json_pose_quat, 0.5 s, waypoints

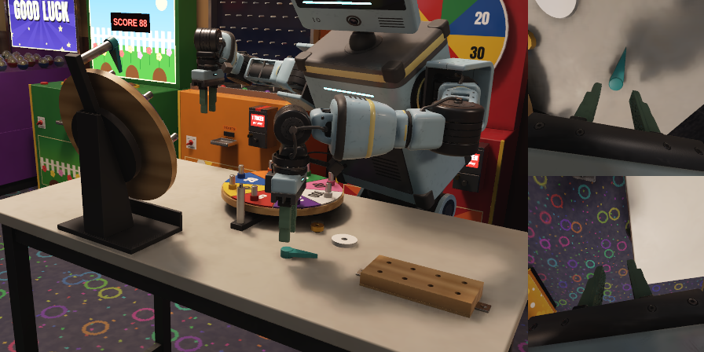R 302 -445 1005, 0 0 -100, 94 33 0, 34. L 605 238 894, 0 0 -100, 82 57 0, 44. Base. Camera 1312 956 1304, -64 -71 -29, -75 66 3
{"right": {"position": [0.302, -0.445, 1.005], "rotation": [0.001, 0.579, 0.815, 0.001], "gripper": 0.034}, "left": {"position": [0.605, 0.238, 0.894], "rotation": [0.002, 0.466, 0.885, 0.002], "gripper": 0.044}, "base": [0.000, 0.000, 0.000]}

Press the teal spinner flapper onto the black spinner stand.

{"left": {"position": [0.605, 0.239, 0.857], "rotation": [0.002, 0.477, 0.879, 0.002]}}
